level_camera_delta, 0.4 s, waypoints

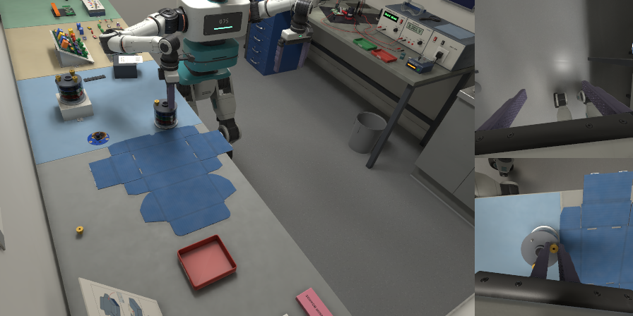R -182 829 1190, 0 100 0, 30 0 -95, 18. L 315 713 1399, 0 100 0, -86 0 -50, 128. Base. Camera 948, 8 68 73, 99 -11 0

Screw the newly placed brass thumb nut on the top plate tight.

R500499500500546500515 L500500500 B500500500
